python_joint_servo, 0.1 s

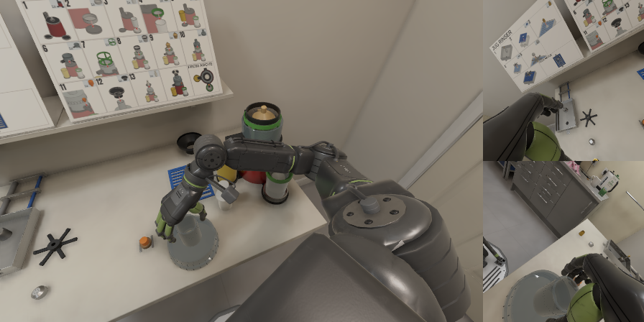R joints 45 46 -52 122 81 -74 -26, 353 -94 118, 0 -1 -100, 3 100 -1, 73, tips 15 3 124, 21 91 126, 4 91 126, -13 91 122, -27 93 108. L joints 124 54 -82 118 91 -95 64, 414 194 423, 0 0 -100, -100 0 0, 96, tips 15 12 123, 21 -106 124, 4 -106 125, -13 -107 122, -28 -104 102. Torso joints 413. Base. Head -40 46. Camera 84 -52 604, 53 -45 -72, -64 -77 0
right.servo_j([0.785, 0.809, -0.902, 2.128, 1.422, -1.287, -0.461])
right.gripper.move(0.073)
right.move_thumb(0.015, 0.003, 0.124)
right.move_index(0.021, 0.091, 0.126)
right.move_middle(0.004, 0.091, 0.126)
right.move_ring(-0.013, 0.091, 0.122)
right.move_little(-0.027, 0.093, 0.108)
left.servo_j([2.162, 0.934, -1.434, 2.052, 1.585, -1.666, 1.112])
left.gripper.move(0.096)
left.move_thumb(0.015, 0.012, 0.123)
left.move_index(0.021, -0.106, 0.124)
left.move_middle(0.004, -0.106, 0.125)
left.move_ring(-0.013, -0.107, 0.122)
left.move_little(-0.028, -0.104, 0.102)
torso.move(0.413)
base.move(0.000, 0.000, 0.000)
head.move(-0.698, 0.798)

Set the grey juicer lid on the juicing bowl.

right.gripper.move(0.050)
right.move_thumb(0.015, 0.017, 0.125)
right.move_index(0.021, 0.080, 0.126)
right.move_middle(0.004, 0.079, 0.126)
right.move_ring(-0.013, 0.080, 0.122)
right.move_little(-0.027, 0.078, 0.109)
